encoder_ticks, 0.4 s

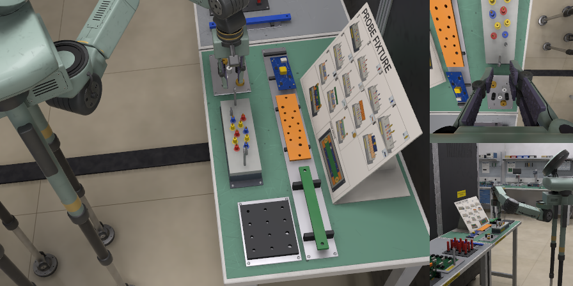R joints -42 106 68 114 65 102 34, 607 -130 952, 0 -1 -100, -93 37 0, 28. Torso joints 572. Camera 201 -952 1918, 23 55 -81, 89 -45 -6
1569,3255,2816,3344,2793,3212,2433,28,572

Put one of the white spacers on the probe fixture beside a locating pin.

1426,3250,2855,3352,2815,3184,2583,28,571
